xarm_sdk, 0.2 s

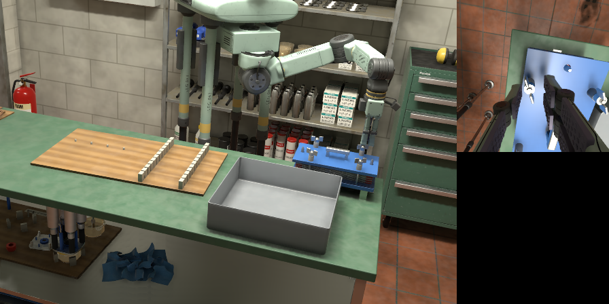R 694 196 172, 0 0 -100, 83 -55 0, 29. Base. Camera 1988 -1041 870, -80 43 -42, 45 89 7
arm.set_servo_cartesian([694.1, 195.5, 172.1, 180.0, -0.1, 56.3])
arm.set_gripper_position(207)
base.move(0.0, 0.0, 0.0)

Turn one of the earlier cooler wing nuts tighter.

arm.set_servo_cartesian([694.7, 196.6, 172.3, 180.1, -0.2, 57.4])
